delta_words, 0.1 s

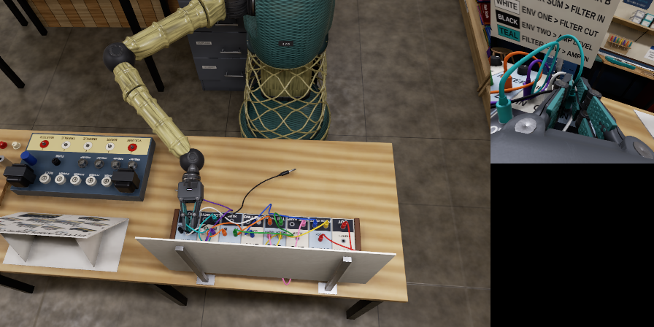R -273 1226 416, 0 14 -99, -100 0 0, 12. Base. Camera 2160, -6 88 46, 100 7 0

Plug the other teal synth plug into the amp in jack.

R left 1 down 14 near 1 tipaway 1 close 12 B500500500
